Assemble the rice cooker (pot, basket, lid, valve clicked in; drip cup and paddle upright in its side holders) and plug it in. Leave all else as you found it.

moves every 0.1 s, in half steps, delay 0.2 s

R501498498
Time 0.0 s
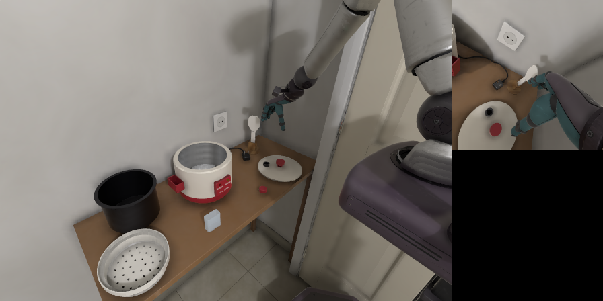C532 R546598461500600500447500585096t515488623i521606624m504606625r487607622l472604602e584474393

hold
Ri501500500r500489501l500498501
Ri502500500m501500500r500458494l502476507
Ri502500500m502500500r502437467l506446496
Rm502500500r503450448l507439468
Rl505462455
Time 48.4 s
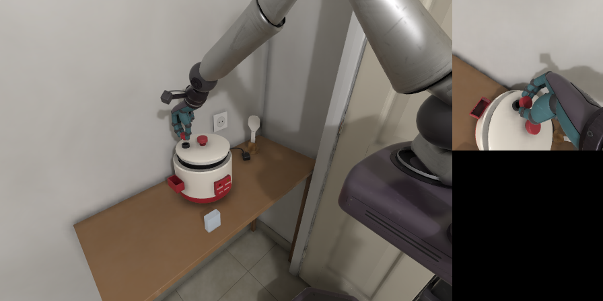C532 R461589418500600500433500575021t515527624i524562626m506565625r490543556l478542551e536482355

R503518499m499482492
R503516499t503533486
R503518499m501481491
R504520497
R505524498
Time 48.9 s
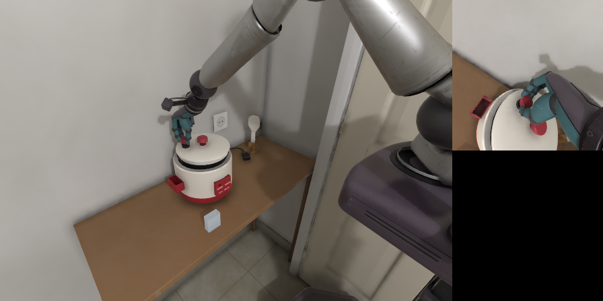C532 R461593417500600500433500575020t515528624i524562625m506565625r490543556l478542551e534485355

R505528498
R506534496t504534486m499482493
R506536496
R508534497
hold
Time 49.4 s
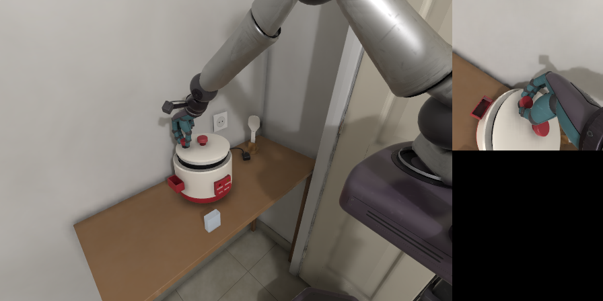C532 R460595417499600501433499574020t515527624i524561625m506564625r490543556l478542551e533486355

hold
R505514498t503527491i498488496m499487495
R504502500t501509498i499496499m500495499
R502500501t500499500i500501500m500501500
R504496500t500497500i500503500m501503500
R506474496500498500500t500496500i500505500m500505500
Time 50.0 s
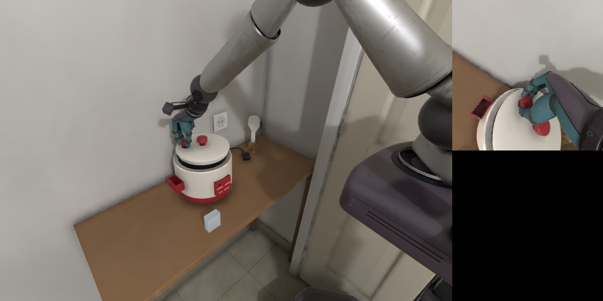C532 R460595417500600500433500575022t514526624i525561625m506565625r490543556l478542551e533486355

R510450489502494501500t501491500i500514500m500512500r500498503l500498504
R521438471509484500500t501493500i499514500m500509500r500497504l500499503
R535446448514470498500t500497500i499508500m500504500r500498507l501498506
R542464434519460498500t500489500i499513500m500511500l501500503
R547482429521454499500i500510500r500499503l500500503
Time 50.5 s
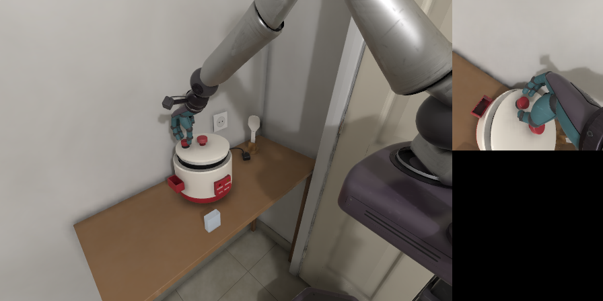C532 R462588415500600502430498571043t515517624i524576625m506576625r490541559l478541554e538479353

R545498428521452497500r500500502l500500502
R544510430521452497500t500497500r500500502
R541518431521452497500
R540526433521452499500r500500501l501500501
R539532435521452499500r500500501
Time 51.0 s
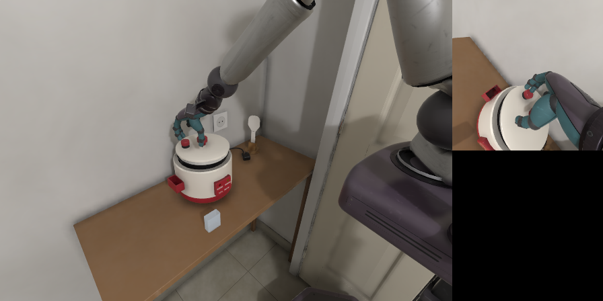C532 R470586402499599517411491545064t515507624i524586625m506586625r490540565l478540558e546472348

R539540437521452499500l500499501
R537546440521452497500l500499501e481512475
R536550442521452497500
R533556443521452497500
R532560445521454497500
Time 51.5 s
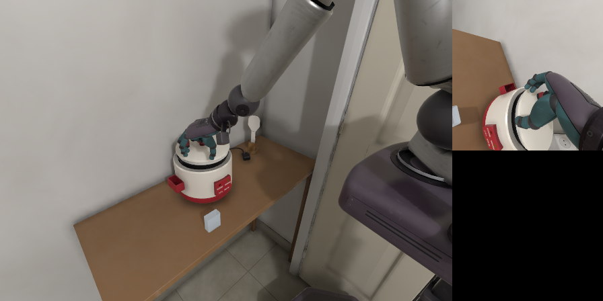C532 R477594390492595530401488512064t515507624i524586625m506586625r490540566l478539560e544472344

R531564446521452497500
R530568448521452499500
R530572448521452499500
R530576450521452499500
R529576452521454497500
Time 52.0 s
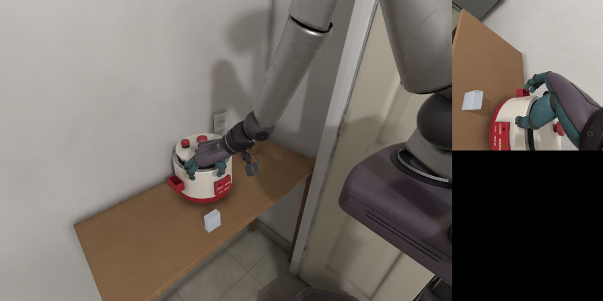C532 R482606380482590540403490478064t515507624i524586625m506586625r490540566l479539560e535481340

R527574455521454497500
R525568459519458498500
R522560464516464499500
R517548470513472500500e467554477
R514536476509478500500e477544479
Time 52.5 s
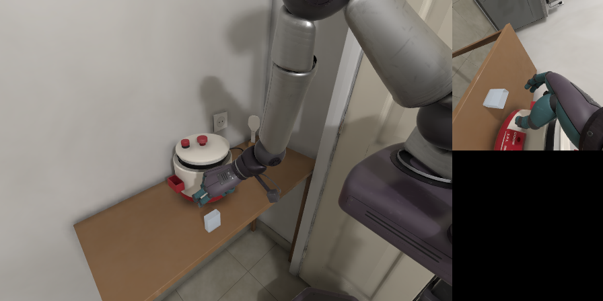C532 R487621371470584545415497448064t515507624i524586625m506586625r490540566l479539560e525494336

R510522485e485528486
R506510492503492499500
hold
hold
hold
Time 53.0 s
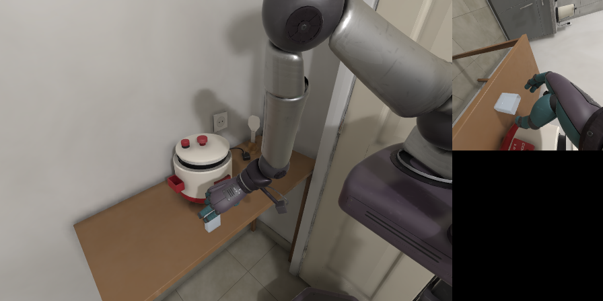C532 R488626367465582545422501438064t515507624i524586625m506586625r490540566l479539560e522500334

R497518505
R492534512499498502500
R488546514
R490548515t500505500i500494500m500495500
R491542513
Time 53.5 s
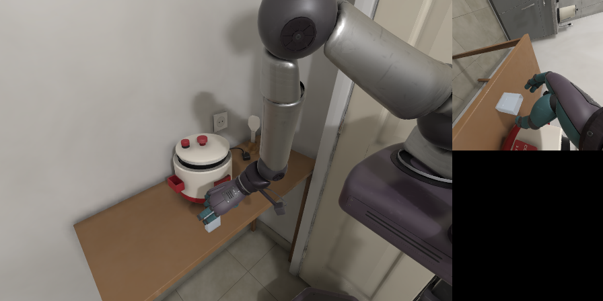C532 R487631369464582545422501437064t515507624i524586625m506586625r490540566l479539560e520504335

R493536510i500494500m500495500
R496524507t500504500i500495500m500495500
Rt500504500i500495500m500495500
Rt500504500i500495500m500495500
Rt500504500i500499500m500495500
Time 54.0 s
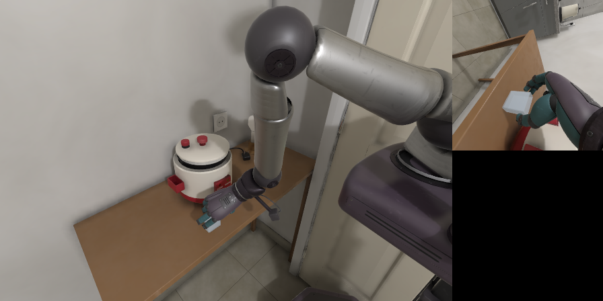C532 R485638371464582544423500437049t515513624i524577625m506578625r490540566l479539560e517511338

Rt500499500i500501500m500495500
Rt501504500i500498500m500499500
Rt501509499i499496500m500498499r500501498l500501498
Rt501514498i499494499m500497498r500500497l501500497
R503496499t501512498m500496498r500500497l501501497
R500478500500502500500t501512499i500493499m500494499r500500497l501501497
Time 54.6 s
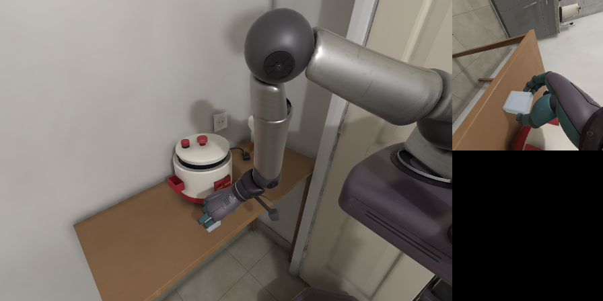C532 R485638371464582544423500437046t515515624i524576625m506576625r490541565l478539559e517511338

R496456500500506500500m500493499r500500497
R484436501500518500500r500500497l500500498
R471430504500532500500m500494499r500500497l500500498
R462430505502542501500
R458436508502548501500r500501497l500501498
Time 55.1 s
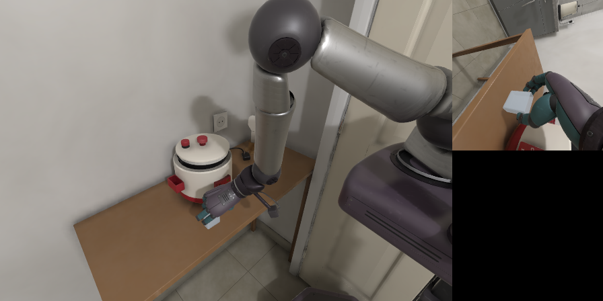C532 R484631371466582546419500441046t515515625i524575625m506575625r490540560l479540554e520503336

R456440512500550500500
R455446513500550500500
R456448516500550500500r500501499l500501498
R456452516500552500500
R457454519501552503500
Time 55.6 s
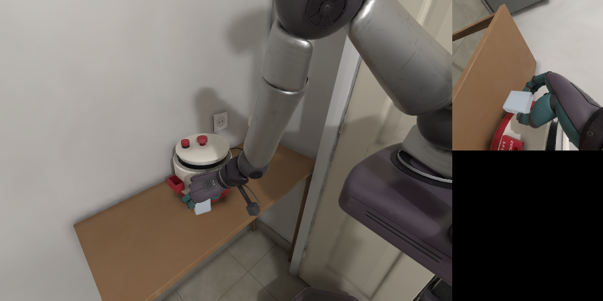C532 R475619374483582555405501470046t515515625i524575625m506576625r490541557l478541552e526494325

R456458521501552503500r500501499
R456462525502550501500
R455466527500550500500
R456468529500550500500
R455472531501550503500
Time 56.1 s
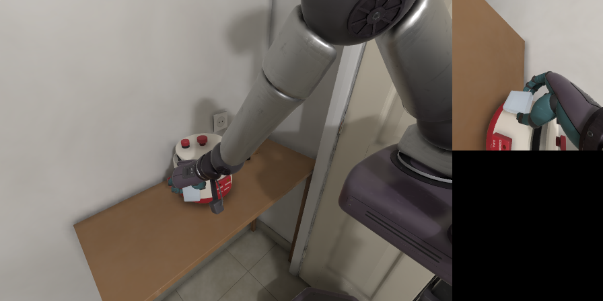C532 R467611379504582557400501506046t515515625i524575625m506575625r490542556l478542550e528499307

R456476534501550503500
R457480537502550501500e484638447
R457484541502550501500
R461488547502550501500
R464494549502548501500
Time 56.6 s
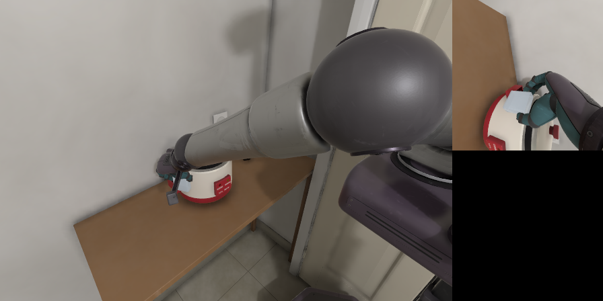C532 R459607386523582552408500539045t515515625i524575625m506575625r490543556l478542550e526523293

R468500551502546501500
R473504545501542498500
R478506540501536498500
R484504532500526500500
R490502524502520501500
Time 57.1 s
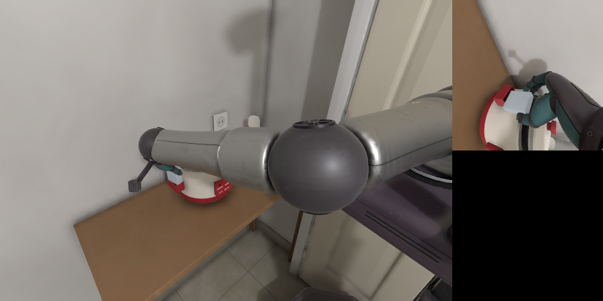C532 R452606395538582543425500566045t515515625i524575625m506575625r490543556l478542550e519539302

R495500515
hold
hold
hold
hold
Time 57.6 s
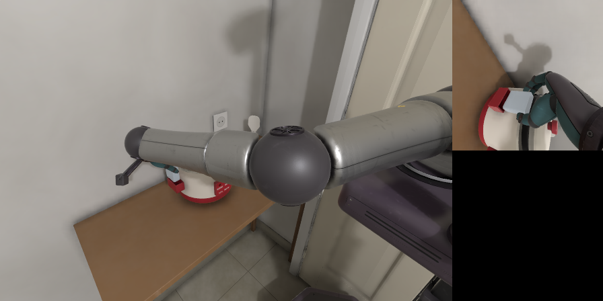C532 R450607399543582539433500574045t515515625i524575625m506575625r490543556l478542550e517542308

R503502499505500498500
R503506499511502496500
R502510496519504494500
R501512498522504491500
R501514498522504491500
R503514499517504493500
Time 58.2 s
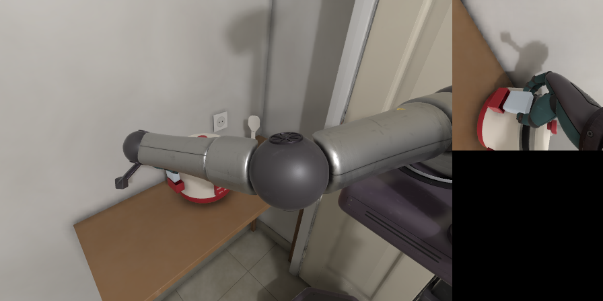C532 R450608399545578543434496575045t515515625i524575625m506575625r490543556l478542550e518548308

R503514499
R503512499
R504512500497500501500
R504512500492500503500
R505512503485500504500
